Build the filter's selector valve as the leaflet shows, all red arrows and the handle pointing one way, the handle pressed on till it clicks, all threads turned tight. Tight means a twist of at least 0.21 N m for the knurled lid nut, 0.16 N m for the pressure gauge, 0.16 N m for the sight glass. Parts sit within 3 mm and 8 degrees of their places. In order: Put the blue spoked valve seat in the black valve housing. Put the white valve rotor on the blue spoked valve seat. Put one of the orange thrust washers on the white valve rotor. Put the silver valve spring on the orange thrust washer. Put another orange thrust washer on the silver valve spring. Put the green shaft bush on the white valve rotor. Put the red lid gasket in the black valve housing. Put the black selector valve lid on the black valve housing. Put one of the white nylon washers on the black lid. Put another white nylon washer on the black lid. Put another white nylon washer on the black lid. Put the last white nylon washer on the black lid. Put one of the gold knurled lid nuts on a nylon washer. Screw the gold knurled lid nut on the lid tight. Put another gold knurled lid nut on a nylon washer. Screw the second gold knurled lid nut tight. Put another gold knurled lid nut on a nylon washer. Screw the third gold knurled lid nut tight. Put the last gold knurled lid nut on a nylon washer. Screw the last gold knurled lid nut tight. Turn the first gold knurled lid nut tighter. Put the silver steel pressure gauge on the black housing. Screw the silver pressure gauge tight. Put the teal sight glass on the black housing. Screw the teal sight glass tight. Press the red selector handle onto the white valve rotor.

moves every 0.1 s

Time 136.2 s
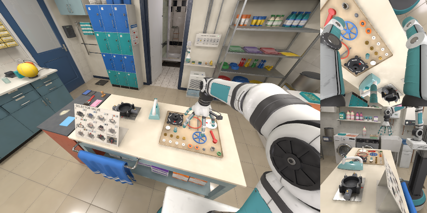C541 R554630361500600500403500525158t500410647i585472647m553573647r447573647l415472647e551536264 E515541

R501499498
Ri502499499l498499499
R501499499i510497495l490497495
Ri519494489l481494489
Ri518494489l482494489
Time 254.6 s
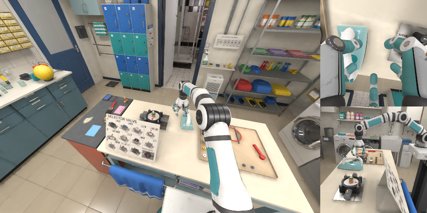C541 R540666420499600500444500583078t500452647i544485647m527538647r473538647l456486647e548576321 E515541

R540498491500502500500t500489500i512496500m507510500r492510500l488496500
R540498491500502500500t500489500i512497500m507510500r492510500l488496500
R540499490500502499500t500488500i512497500m507510500r493510500l489496500
R540500490500502499500t500488500i511497500m507510500r493510500l489496500
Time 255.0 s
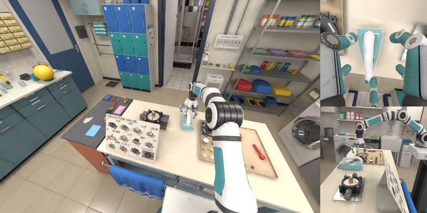C541 R559666416499600500447500585109t500437647i560481647m537550647r463551647l440480647e555573318 E515541

R539500491500503500500t500489500i511496500m507510500r493510500l489496500
R540500491t500489500i511496500m507510500r493510500l488497500
R540500491500502500500t500489500i511496500m507510500r493510500l488497500
R540501490500502500500t500488499i511496499m507510499r493509499l489497499
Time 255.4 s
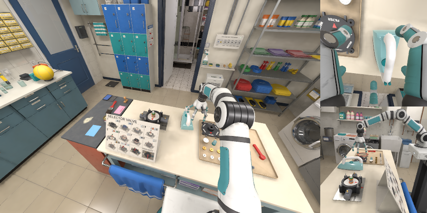C541 R576666413499600500450500586138t500423647i573476647m545562647r455563647l427476647e562572317 E515541

R539502490500502499500t500489499i511496499m507510499r493509499l489496499
R540502491500503499500t500491500i509497500m506508500r494507500l491497500
R540502491i506498500m504505500l494498500
R540503491500502500500r499502500
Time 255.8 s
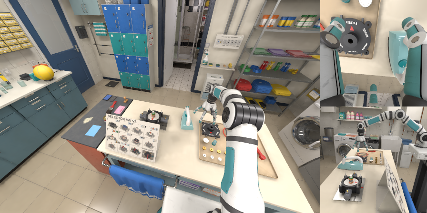C541 R593667410499600500453500588158t500410647i585472647m553573647r447573647l414472646e569572316 E515541

R539504490500502500500
R539504490500503500500
R539504491
R539504491500502500500
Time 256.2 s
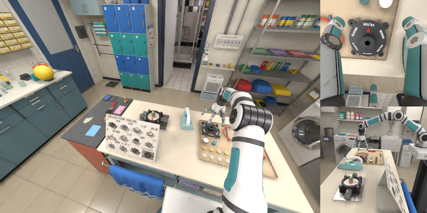C541 R609670406499600500456500590158t500410647i586472647m553573647r447573647l414472646e577575315 E515541

R539505491500502500500
R540505491500503499500
R539506491
R538508491500502500500
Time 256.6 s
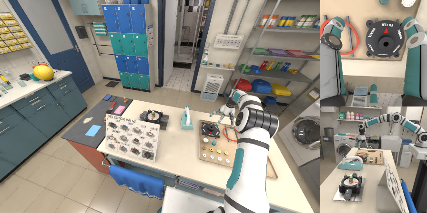C541 R626672403499600499459500591158t500410647i586472647m553573647r447573646l414472646e584580315 E515541

R538509491500502500500
R537511491501503500500
R536514491
R534518492500502499500
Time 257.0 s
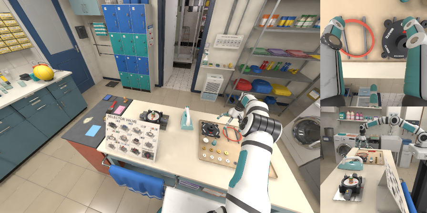C541 R642677400499600500462500592158t500410647i585472647m553573647r447573646l414472646e592588315 E515541

R532521492500502499500
R528526493500502500500
R524530494500502500500
R518534495
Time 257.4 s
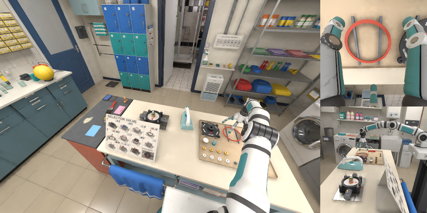C541 R655689397499600499464500593158t500410647i585472647m553573647r447573646l414472646e599601316 E515541

R512534497
R506530498
R502523498
R499512499
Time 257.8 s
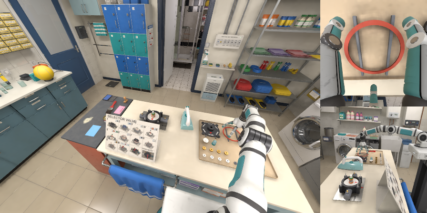C541 R658702397499600499465500593158t500410647i585472647m553573647r447573646l414472646e602612317 E515541

R499503499
hold
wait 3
R498499499
hold
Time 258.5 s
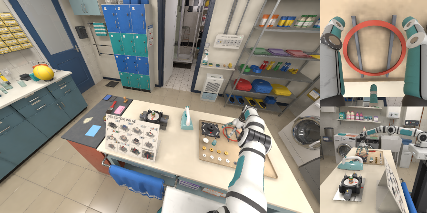C541 R658703397499600499465500594158t500410647i585472647m553573647r447573646l414472646e602613317 E515541

hold
hold
R498505499
R498511500
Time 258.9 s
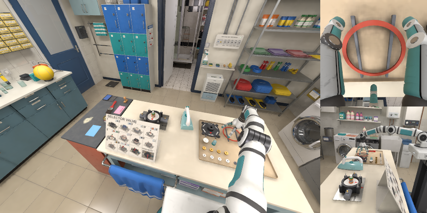C541 R658704397499600499465500594158t500410647i585472647m553573647r447573646l414472646e601613317 E515541

R498516500
R499517499
R499511499
hold
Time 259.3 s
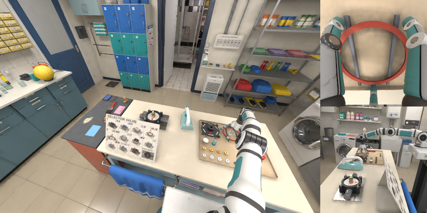C541 R657711397499600499465500594158t500410647i585472647m553573647r447573646l414472646e601619318 E515541

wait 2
Rt500502500i498501500m499498500r501498500l502500500
Rt500505500i495502500m497495500r503496500l505501500
Rt500503500m497496500r503496500
Rt500499500i496501500m497497500r503496500l504502500
Ri496501500m497497500r503496500l504502500
Ri496501500m497497500r503496500l504502500
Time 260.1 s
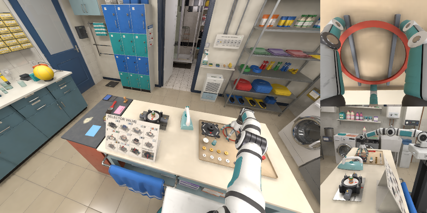C541 R657711397499600499464500593154t500410647i580474647m549567647r451567647l420474646e602619318 E515541

Ri501500500m498497500r499500500l499500500
R499499498t500503501i497501501m499498501r502497501l503501501
Rt500507502i491504503m496494502r506492502l510503503
Rt500512503i484506503m492489503r510486503l518506503
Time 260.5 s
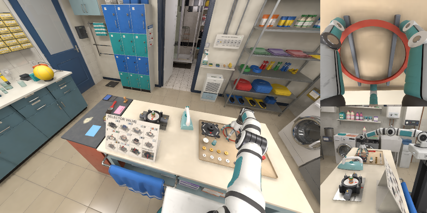C541 R657711397499600499464500593150t500412647i579474647m548565647r453565647l421474647e601618318 E515541

Rt500513503i481507503m489486503r511485503l520507503
Ri480507504
hold
hold
R498490500
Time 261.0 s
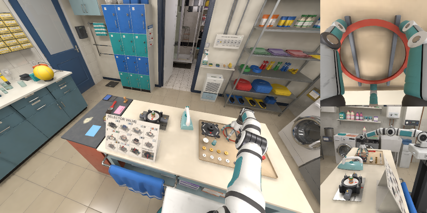C541 R657710397499600499464501593147t500414648i579474647m547564648r453564647l422474647e601618318 E515541

R498480500t500509503m489487503l518507504
R499468499
R500463498
R500466498l519508503
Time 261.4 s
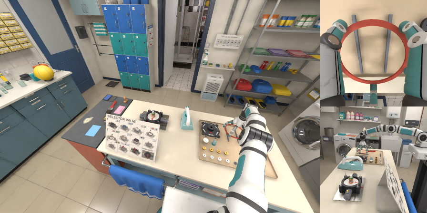C541 R657697397499600500465500593147t500415648i579474647m547565648r453565647l421474647e601609317 E515541

R499475498
R499486499
hold
hold
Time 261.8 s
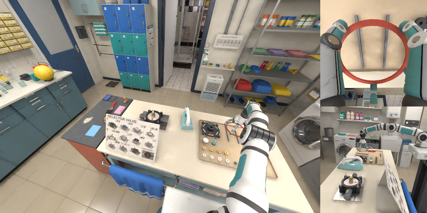C541 R657692397499600499465500594147t500415648i579474647m547565648r453565647l422474647e601606316 E515541

Ri480507503r510485503l518508503
hold
B500504500
B500514500
B500529500
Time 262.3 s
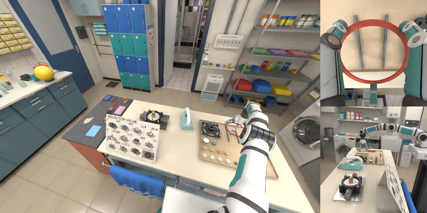C541 R657693398499600499465500593147t500415648i579474647m547565648r453565647l421475647e599606317 E515541

B500543500
B501553500
Rm488488502r511485502 B501558500
B500558500
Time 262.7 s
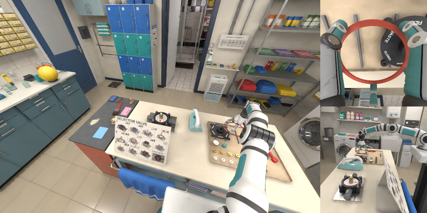C541 R657692398499600499464500593147t500415648i579475647m547565648r453565647l421475647e600606317 E515541

B500553500
B501543500
B501530500
B500515500
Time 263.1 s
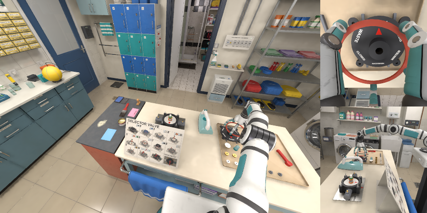C542 R658692397499600499465501594147t500415648i579475647m547565648r453565647l421475647e602606316 E515541

hold
hold
hold
hold
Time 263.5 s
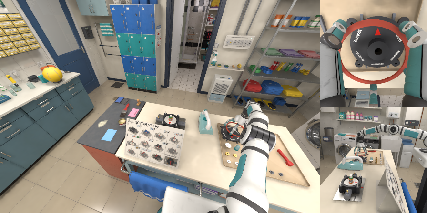C541 R657693397499600499465500594147t500415648i579475647m546565648r453565647l421475647e600606317 E515541

hold
hold
Rt500507502m489487503r512485503
hold
hold
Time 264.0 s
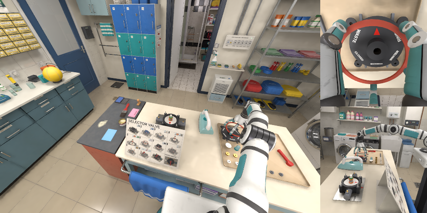C541 R657693397499600499465500594147t500415648i579475647m547565648r453565647l421475647e601606316 E515541

R498488499
R495476500
R485465502
R473462505
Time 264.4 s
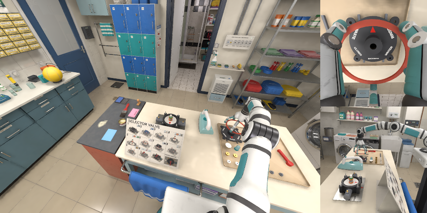C541 R653682398499600500465500594147t500415648i579475647m547565648r453565647l421475647e599599316 E515541

R462465508
R454472510
R449479511
R447484511500499501500
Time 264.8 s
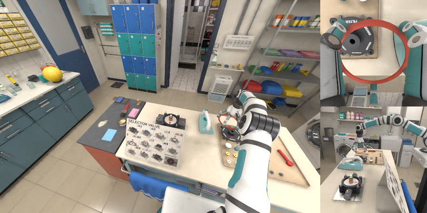C541 R633671403499600500464500593147t500415648i579475647m547565648r453565647l421475647e589585315 E515541

R447488511
R447491512
R446492512
R446493512500499500500
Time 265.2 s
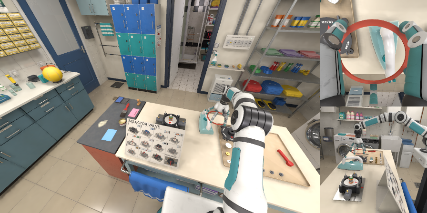C541 R610668408499600500464500593147t500415648i579475647m547565648r453565647l421475647e578577316 E515541

R446494512
R446494512
R446495512
R447495511499499501500
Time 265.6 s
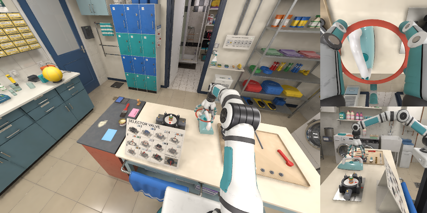C541 R587666414499600499463501593147t500415648i579475647m547565648r453565647l421475647e568575318 E515541

R447496511
R447497512
R447498512
R447497512
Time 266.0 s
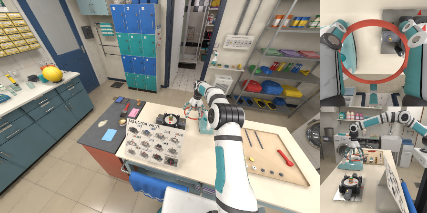C541 R567665418499600498462501593147t500415648i579475647m547565648r453565647l421475647e558577321 E515541

R447498511501499501500
R447501511
R447504512
R447508512
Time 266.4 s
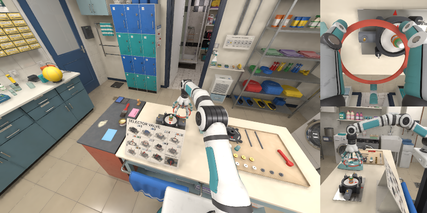C541 R543666424499600499462501592147t500415648i579475647m547565648r453565647l421475647e548583324 E515541

R450514510
R456521509t500506501m489488502l518509503
R468530506500499501500
R481536504
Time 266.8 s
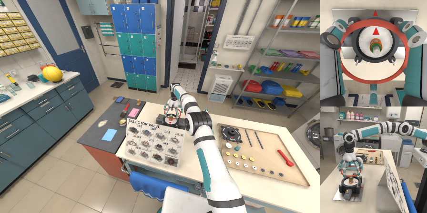C541 R524677428498600498461501592147t500415648i579474647m547565648r453565647l421475647e540596329 E515541

R492533501
R498525499l520508503
R500512498l520507503
R501503498l519506503
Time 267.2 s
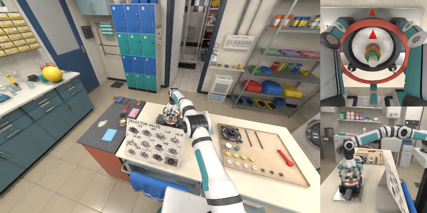C542 R522687429498600498461501592147t500414648i579474647m546565648r453564647l421476647e538603331 E515541

hold
hold
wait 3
R502498498
hold
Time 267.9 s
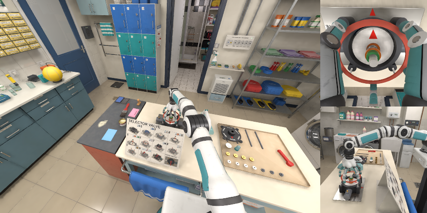C541 R522687429498600499461501592147t500414648i579474647m546565648r453564647l421475647e539602331 E515541

hold
hold
R500502498500501500500m490489502r513486503l520506503
R500505498500501499500
R500507498
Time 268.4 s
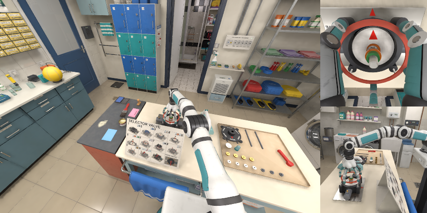C541 R522688429498600498462501592147t500414647i579474647m546565648r453564647l421475647e538603331 E515541

R501507498
R501510498
R501513498
R501512498
